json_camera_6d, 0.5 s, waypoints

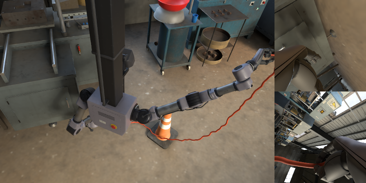R 767 -193 1182, 99 0 -16, 6 -93 37, 5, tips 20 42 121, 22 62 126, 5 61 126, -11 37 59, -27 36 55. L -624 350 2041, -84 46 -28, 50 50 -71, 96, tips 15 12 123, 26 -105 124, 5 -106 125, -16 -106 122, -40 -102 103. Base. Camera 2003, 4 -69 -72
{"right": {"position": [0.767, -0.193, 1.182], "rotation": [0.147, 0.378, 0.914, 0.062, -0.926, 0.373], "gripper": 0.005, "thumb": [0.020, 0.042, 0.121], "index": [0.022, 0.062, 0.126], "middle": [0.005, 0.061, 0.126], "ring": [-0.011, 0.037, 0.059], "little": [-0.027, 0.036, 0.055]}, "left": {"position": [-0.624, 0.350, 2.041], "rotation": [0.185, 0.736, 0.652, 0.503, 0.499, -0.706], "gripper": 0.096, "thumb": [0.015, 0.012, 0.123], "index": [0.026, -0.105, 0.124], "middle": [0.005, -0.106, 0.125], "ring": [-0.016, -0.106, 0.122], "little": [-0.040, -0.102, 0.103]}, "base": [0.000, 0.000, 0.000]}

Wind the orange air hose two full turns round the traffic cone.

{"right": {"position": [0.764, -0.274, 1.286], "rotation": [0.148, 0.410, 0.900, 0.017, -0.911, 0.413], "gripper": 0.000, "thumb": [0.021, 0.049, 0.119], "index": [0.021, 0.059, 0.125], "middle": [0.005, 0.050, 0.120], "ring": [-0.011, 0.037, 0.059], "little": [-0.026, 0.037, 0.055]}, "left": {"position": [-0.623, 0.350, 2.041], "rotation": [0.185, 0.735, 0.652, 0.503, 0.499, -0.706], "gripper": 0.096, "thumb": [0.015, 0.012, 0.123], "index": [0.026, -0.105, 0.124], "middle": [0.005, -0.106, 0.125], "ring": [-0.016, -0.106, 0.122], "little": [-0.040, -0.102, 0.103]}, "base": [0.000, 0.000, 0.000]}
